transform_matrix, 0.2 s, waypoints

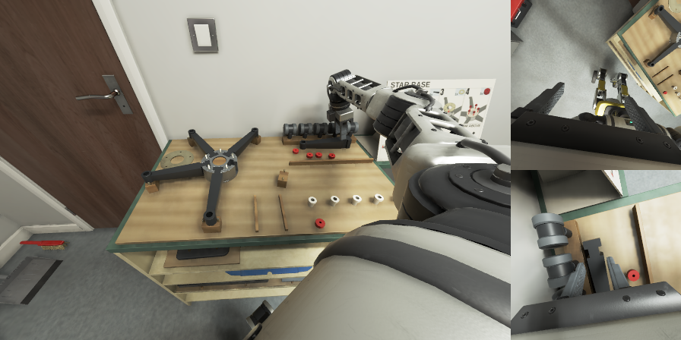R 376 -707 81, -19 -27 -94, -82 58 0, 40. L 295 235 485, 0 0 -100, 0 -100 0, 110. Base. Head -38 43. Camera 105 -51 450, 58 -45 -68, -62 -79 0
right matrix: -0.546 -0.816 -0.191 0.376 -0.771 0.578 -0.266 -0.707 0.328 0.002 -0.945 0.081; gripper: 0.040
left matrix: 1.000 0.001 0.000 0.295 0.001 -1.000 -0.001 0.235 0.000 0.001 -1.000 0.485; gripper: 0.110
base: 0.000 0.000 0.000
head: -0.664 0.749

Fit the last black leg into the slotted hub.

right matrix: -0.546 -0.816 -0.191 0.377 -0.771 0.578 -0.266 -0.706 0.328 0.002 -0.945 0.075
left matrix: 1.000 0.001 0.000 0.295 0.001 -1.000 0.000 0.234 0.000 0.000 -1.000 0.485
